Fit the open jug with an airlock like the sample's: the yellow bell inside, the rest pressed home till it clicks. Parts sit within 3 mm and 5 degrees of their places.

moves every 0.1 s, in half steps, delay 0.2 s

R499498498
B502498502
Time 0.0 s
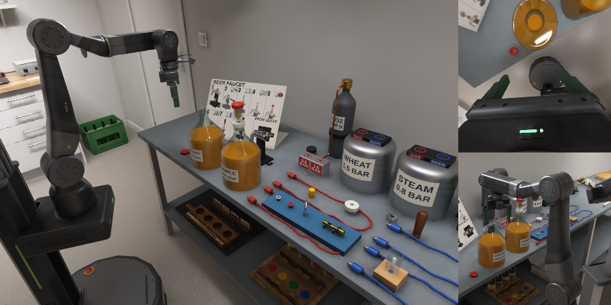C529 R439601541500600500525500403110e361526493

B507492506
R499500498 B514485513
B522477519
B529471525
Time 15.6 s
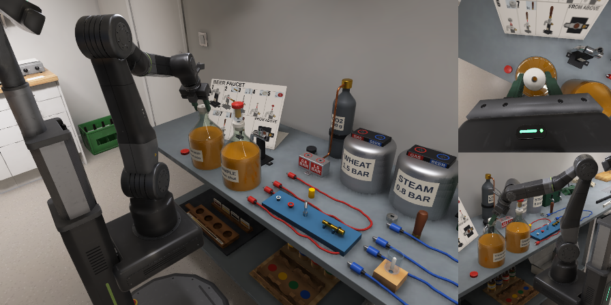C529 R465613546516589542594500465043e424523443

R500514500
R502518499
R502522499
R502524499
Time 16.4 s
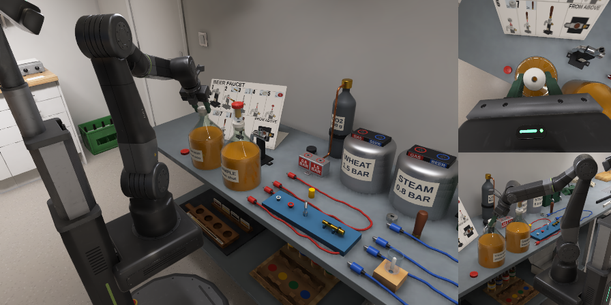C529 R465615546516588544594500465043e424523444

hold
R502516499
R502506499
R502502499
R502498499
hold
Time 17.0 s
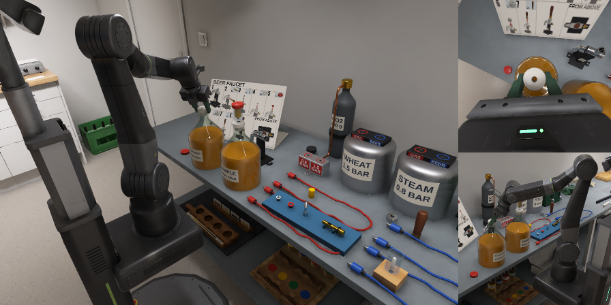C529 R465615546516588544594500465043e424523444

hold
R502500499500500500500
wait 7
R502500499500500500520
hold
hold
hold
hold
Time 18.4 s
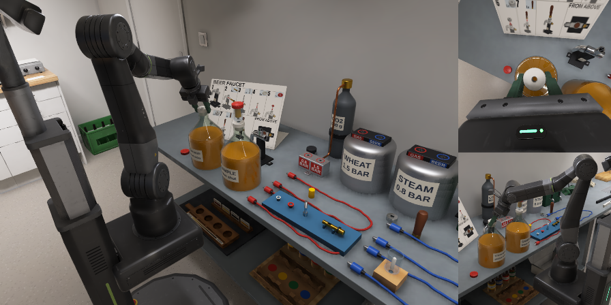C529 R465615546516589543594500465043e424523444

hold
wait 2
R499476498498500501500
R500456496498500501505
R502458476498502501500
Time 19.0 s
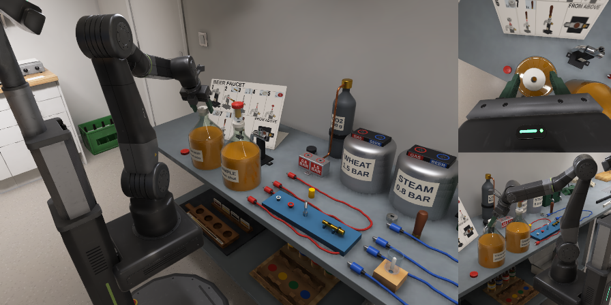C529 R465615546516589543594500465063e424523444

R507470450498504501509
R512480420496508501500
R519492399494512502504
R525500392493514503500
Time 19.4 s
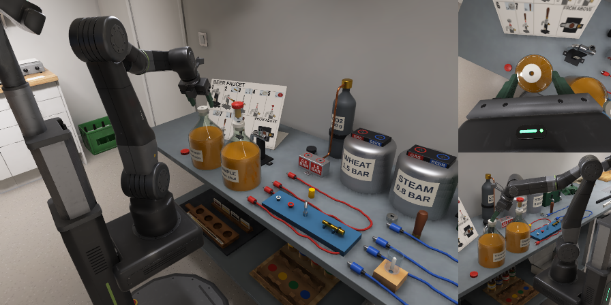C529 R466607540517589542593500464072e422524436

R530508392491516504500
R536512397491516504500
R543514398491516505500
R550516402491516505500
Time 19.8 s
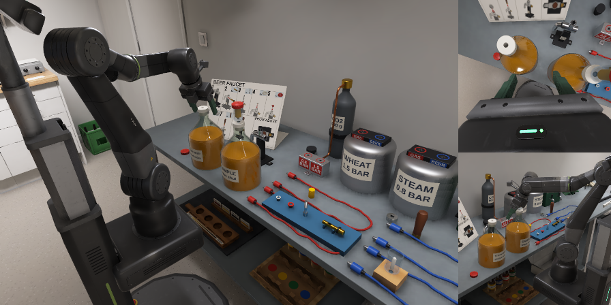C529 R470606520518591537590500456076e414527421

R559520407491516504500
R565522411491516504500
R570524414493516503500
R573526417493514505500
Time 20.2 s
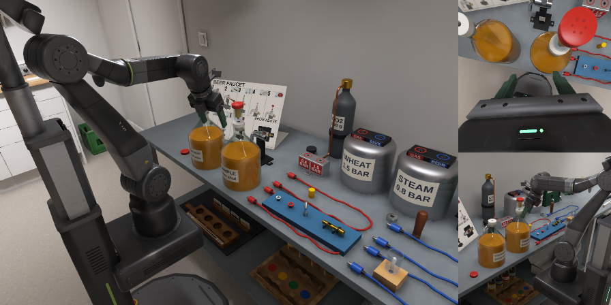C529 R481609496519594528583501444076e403529422

R576526420491514505500
R580526423491516504500
R580526424493516503500
R580526424493514505500
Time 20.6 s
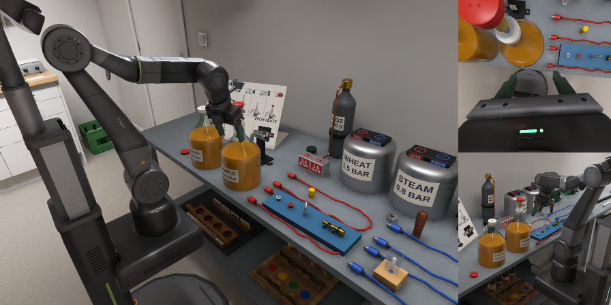C529 R496615477517596522576501435076e404526437

R580526424493514505500
R581526426493516505500
R579526427493516505500
R579526425493514505500
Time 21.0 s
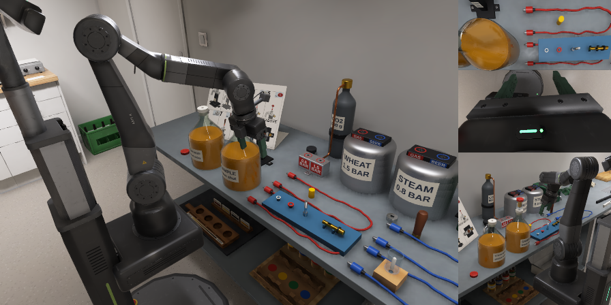C529 R514620460516597516569501427076e421523448

R578526423493514505500
R578526423494514507500
R578524423494516507500
R578524423493516505500
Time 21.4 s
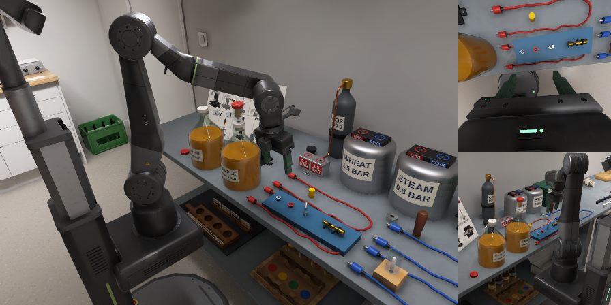C529 R528625446513598511561501421076e442524450

R574522425495514504500
R575522427496514506500
R575522427496514506500
R575522427495512504500
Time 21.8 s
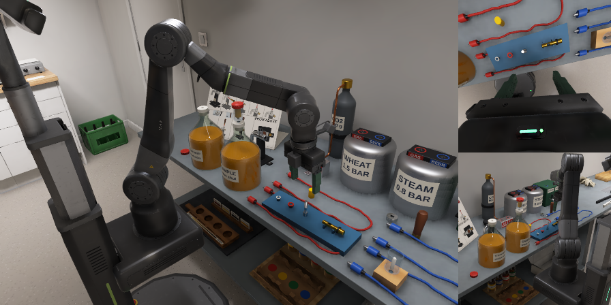C529 R548631427509599506551501414076e463530446

R575520427495512504500
R573520427496512506500
R573522427498510505500
R574524429497510503500
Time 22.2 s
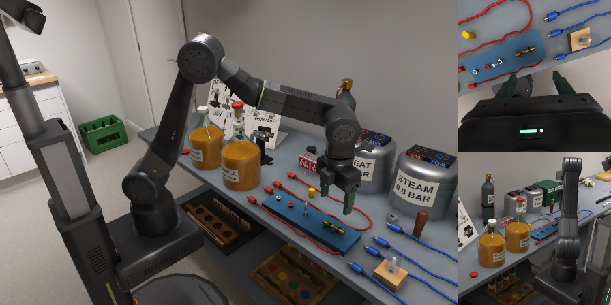C529 R565636410504600502542500409076e483540439

R574524429496508501500
R571528432498506501500
R565532439
R546532457
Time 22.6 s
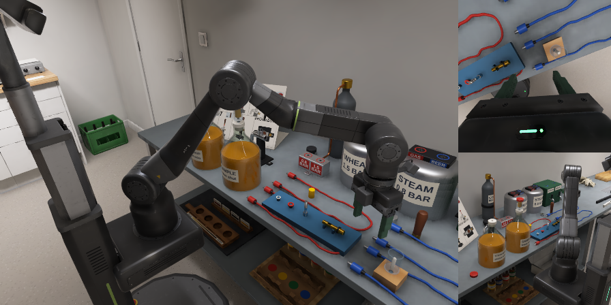C529 R581641393500600500535500406076e500556430

R527528475
R509514490
hold
R498496501
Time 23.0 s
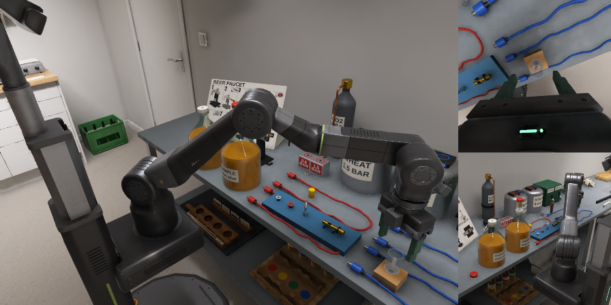C529 R592649383500600500534500406076e511571424

hold
hold
hold
hold
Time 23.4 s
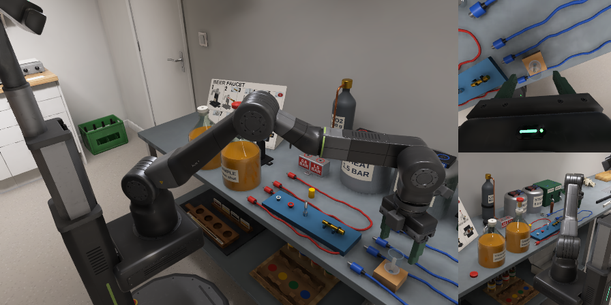C529 R593649383500600500534500406076e511572424

R494496502
hold
R494496500
hold
hold
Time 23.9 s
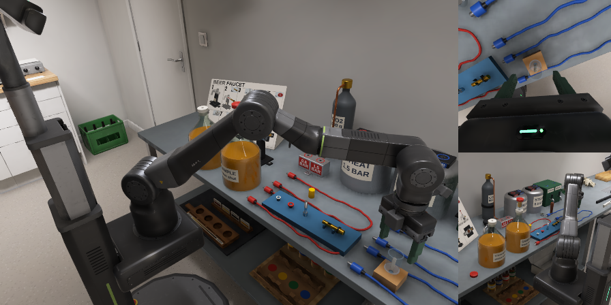C529 R593649383500600500534500406076e511571424

R498498501
R498506501
R500530500
R499550498
R497552497
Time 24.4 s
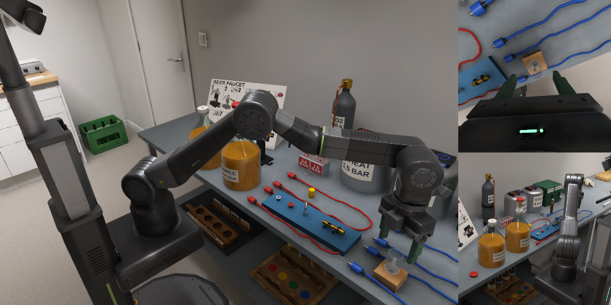C529 R592650383500600500534500406076e511571424

R497538497
R497518499
hold
hold
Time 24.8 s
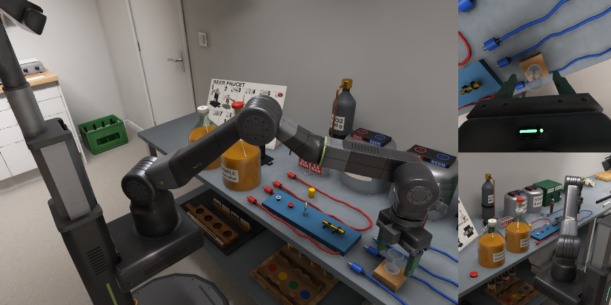C529 R593660382500600500534500406076e513574423

R498496501500502500460
R498498501500502500460
R496498501500500500460
R496498501500498500460
